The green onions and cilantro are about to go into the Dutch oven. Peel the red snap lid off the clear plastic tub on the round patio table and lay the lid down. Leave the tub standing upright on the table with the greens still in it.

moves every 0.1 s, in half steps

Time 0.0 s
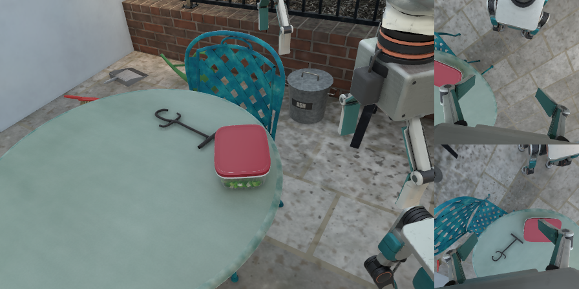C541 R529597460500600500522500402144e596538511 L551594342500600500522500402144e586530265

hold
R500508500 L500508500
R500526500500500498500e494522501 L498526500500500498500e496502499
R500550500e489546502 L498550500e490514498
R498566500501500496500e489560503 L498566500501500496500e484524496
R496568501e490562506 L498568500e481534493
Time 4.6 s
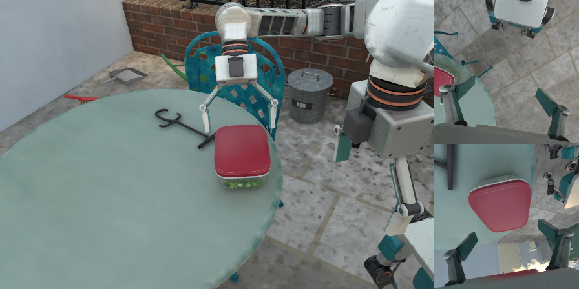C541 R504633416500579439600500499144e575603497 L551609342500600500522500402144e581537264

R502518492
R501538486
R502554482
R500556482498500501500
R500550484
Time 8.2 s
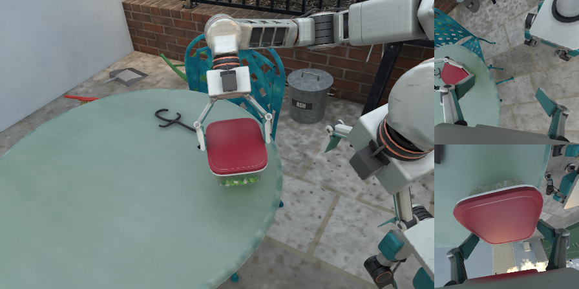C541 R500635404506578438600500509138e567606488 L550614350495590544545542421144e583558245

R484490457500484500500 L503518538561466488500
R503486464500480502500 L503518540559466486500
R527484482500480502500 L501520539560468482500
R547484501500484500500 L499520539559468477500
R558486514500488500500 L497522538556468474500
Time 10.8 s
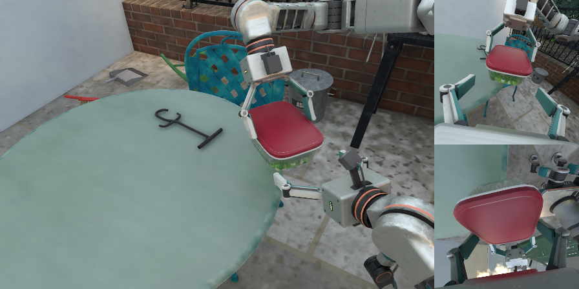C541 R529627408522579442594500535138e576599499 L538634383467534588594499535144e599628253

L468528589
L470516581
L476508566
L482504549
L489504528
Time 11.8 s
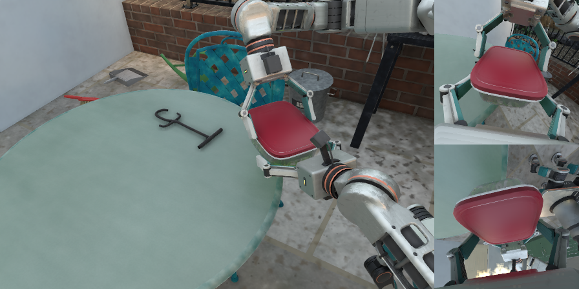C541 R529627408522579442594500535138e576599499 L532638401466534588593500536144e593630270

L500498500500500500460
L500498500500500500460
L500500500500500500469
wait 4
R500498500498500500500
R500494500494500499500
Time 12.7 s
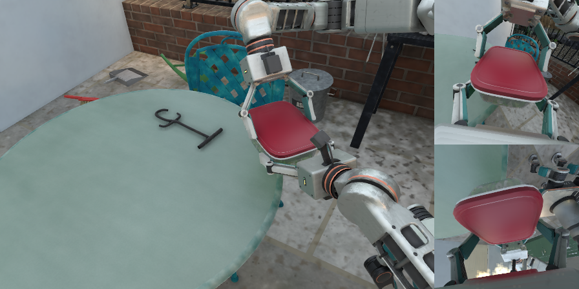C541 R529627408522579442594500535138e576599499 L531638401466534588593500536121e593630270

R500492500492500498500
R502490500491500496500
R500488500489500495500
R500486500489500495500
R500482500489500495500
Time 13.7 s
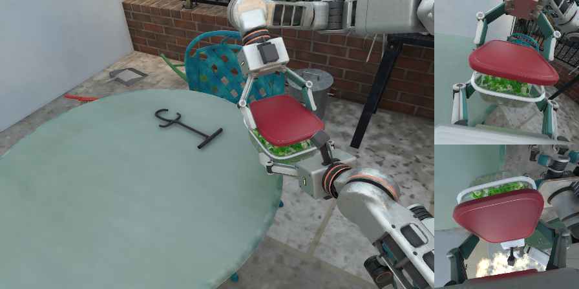C541 R529620409525570434594500535138e577600500 L532638401466535588593500536121e593630270

R500476500
hold
hold
hold
R482506498500504500500
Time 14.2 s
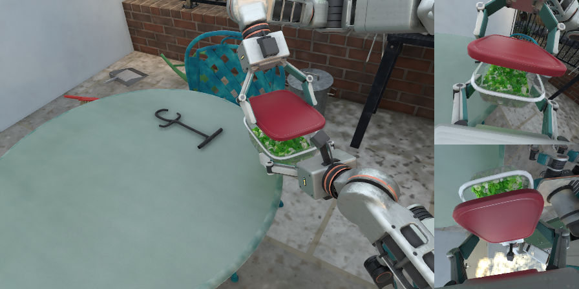C541 R529617409525570433594500535138e576599500 L532638401466535588593500536121e593630270

R458512494502508500500
R426514490502512500500
R400510490504516501500
R380502487504518501500
R367500486504520501500
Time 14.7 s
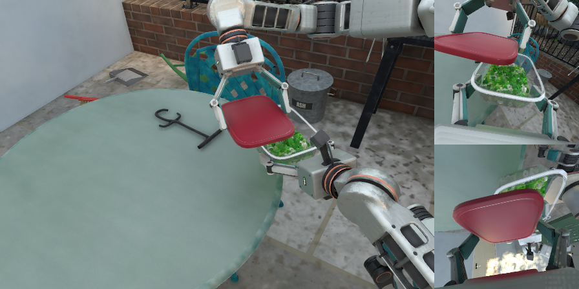C541 R510619407519571432596499526138e568600493 L532638401466535587593500536121e593630270

R364504485504520501500
R361512487505522503500
R364526485505522503500
R368542484505522503500
R377564482505522503500
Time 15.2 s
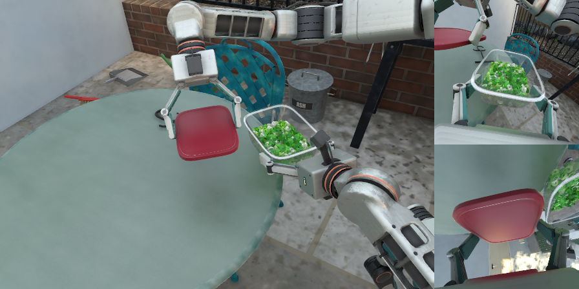C541 R482624403510573432599498513138e554596476 L532638401466535587593500536121e593630270

R389582481505522503500
R407596484505522503500
R423604485505522503500
R443604488505522503500
R459600490503520503500
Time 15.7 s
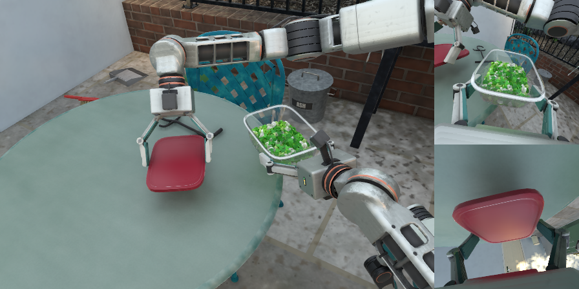C541 R464644400499575434600499498138e547598460 L532638401466535587593500536121e593630270

R475588494503516503500
R486576499501512502500
R494560501501508502500
R498546500
R500528500
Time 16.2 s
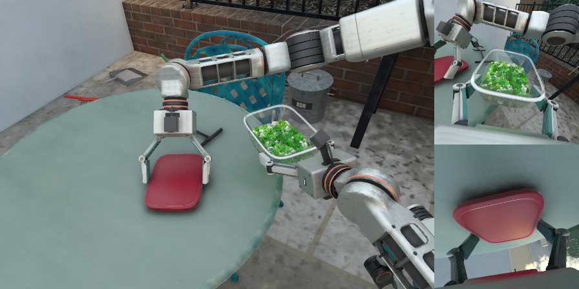C541 R462658399494576435600500491138e549605457 L532638401466535587593500536121e593630270

hold
hold
hold
R500502500500500500510
hold
hold
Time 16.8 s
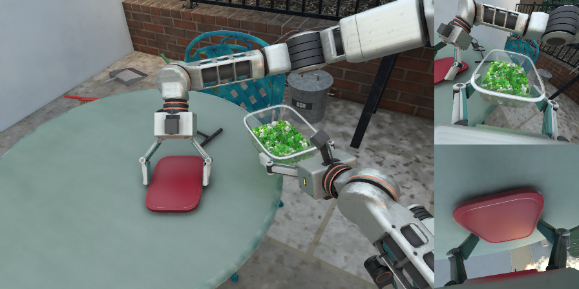C541 R462659399494576435600500491144e549606457 L532638401466535588593500536121e593630270

hold
R500494500
R500476500
R502454500500498500500e498490510
R515424506502492500500
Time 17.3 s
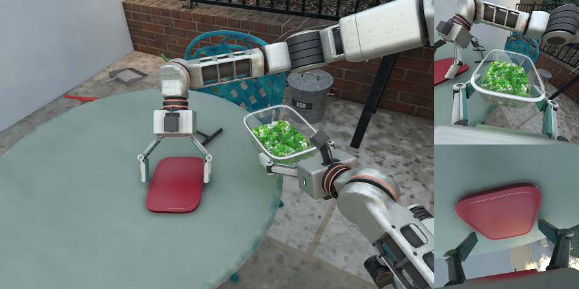C541 R462656399494576435600500491144e549605458 L532638401466535588593500536121e593630270

R532402512502486500500
R553388519502482500500
R572386526502480499500
R587392530502480499500
R597396532500482498500
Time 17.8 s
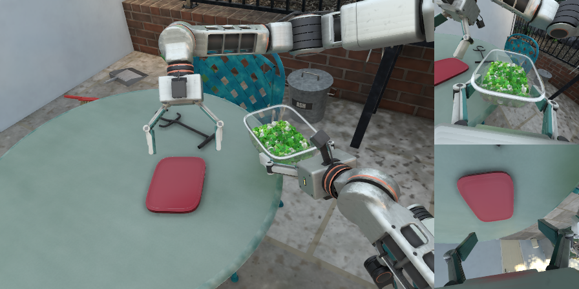C541 R473634403500577436600501502144e552599470 L532638401466535588593500536121e593630270

R607404532500482498500
R611410533500482498500
R620420531501482496500
R624430532501480496500
R631442530501480496500e554486567
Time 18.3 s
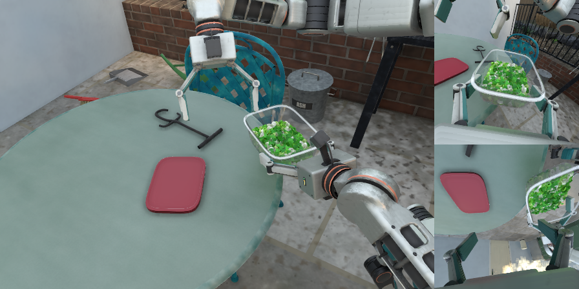C541 R496615410508578438599501514144e561593488 L532638401466535588593500536121e593630270

R635456527500478498500e557490563
R637482521500474498500
R631510511502472499500
R599546497503474497500
R565572485501480496500
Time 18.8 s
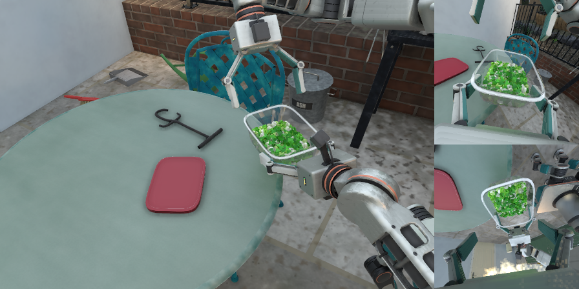C541 R523612414517579441595502530144e573593500 L532638401466535588593500536121e593630270

R534580477
R518576478
R511560480
R508546485
R504528491
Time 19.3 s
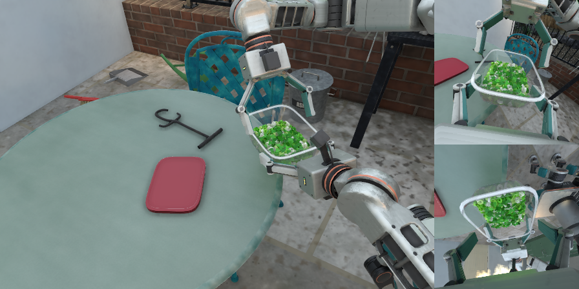C541 R528627410522579442594500535144e576598500 L532638401466535588593500536121e593630270

R501512496500500500460
R500504498500500500460
R500500500500500500460
R500500500500500500467
R500500500
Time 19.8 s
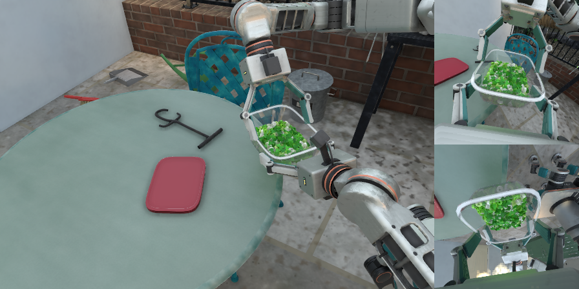C541 R528629409522579442594500535129e576599500 L532638401466535587593500536121e593630270

hold
hold
hold
hold
L500500500500500500523
hold
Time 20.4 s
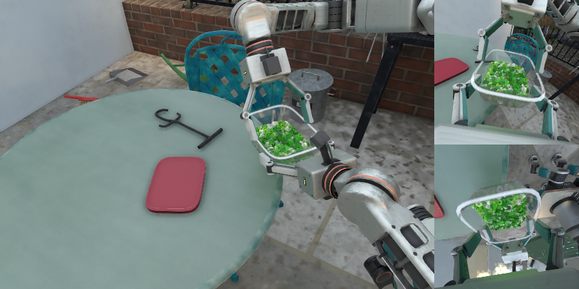C541 R528629409522579442594500535129e576599500 L532638401466535588593500536127e593630270

hold
L500500500
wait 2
L504498491
L510496476
R496492509 L518494451
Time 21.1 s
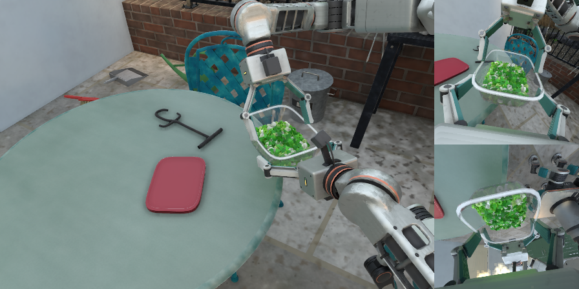C541 R528629409522579442594500535129e576599500 L532637400466535588593500536144e593630269

R490478524 L526492428
R474468531500508500500 L533484415
R451468523500520500500 L536474410
R426490507502532500500 L533468417
R408528490502538500500 L527468430e521476429
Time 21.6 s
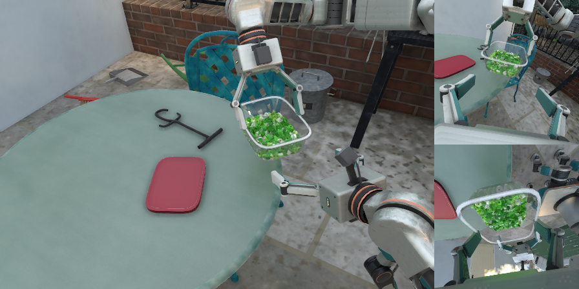C541 R521624413516579441596500526129e575597500 L539634383466535587593500536144e600629253

R406562487500538500500 L518474451
R417580494500534502500
R437584503500528502500
R461578507500524502500
R480568505500516500500
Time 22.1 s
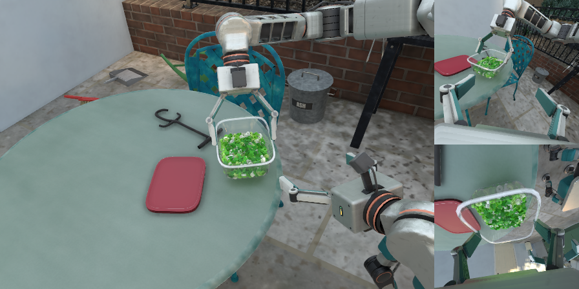C541 R505639412502579438600500503129e574605496 L541630377466535587593500536144e602627247

R491554504500510500500
R498536501
hold
R502506500
hold
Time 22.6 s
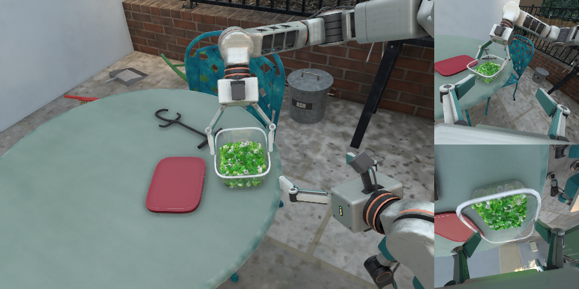C541 R504647412499579438600500499129e576608496 L541630377466535588593500536144e602626247

L500500500
R500502500
R500502500500500500515
hold
hold
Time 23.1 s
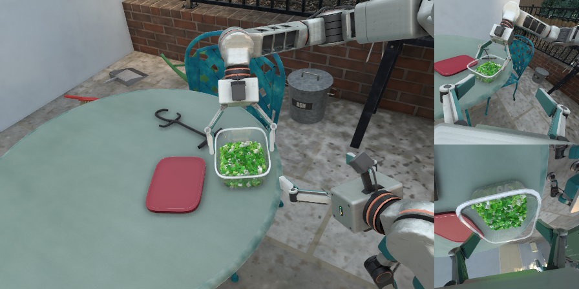C541 R504647413499579439600500499143e576608496 L541630377466535588593500536144e602627247

hold
R500496502
R500478508
R500454516
R500422527
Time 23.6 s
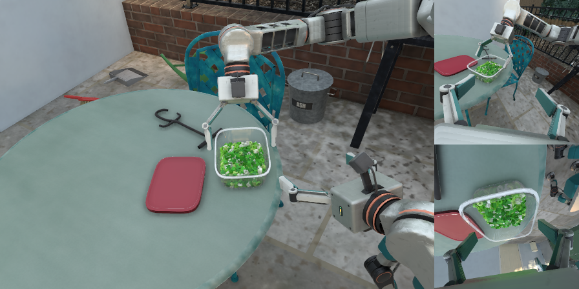C541 R504644414499579438600500499144e576606497 L541630377466535588593500536144e602627247

R500402533
R500402533
R501416529
R502448519
hold
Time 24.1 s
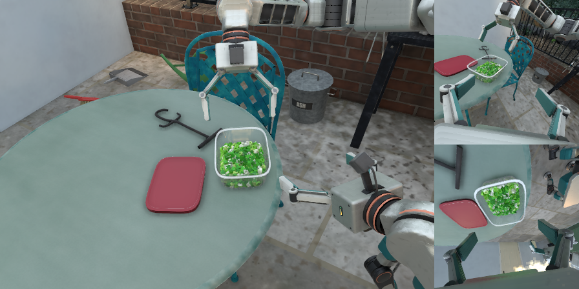C541 R504626420499579439600500499144e576598500 L541630377466535588593500536144e602626247

hold
hold
hold
hold
hold
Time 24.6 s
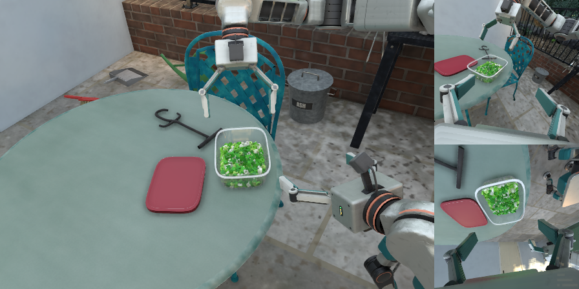C541 R504625420499579438600500499144e575597500 L541630377466535588593500536144e602627247

hold
hold
hold
hold
hold
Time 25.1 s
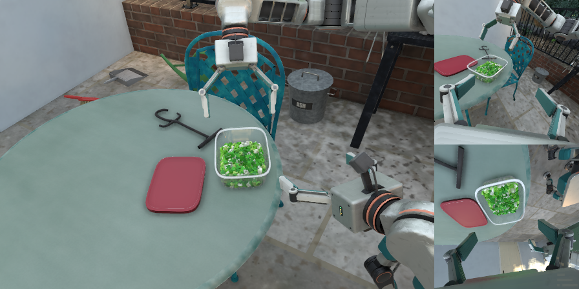C541 R504625420499579438600500499144e575597500 L541630377466535588593500536144e602626247

done
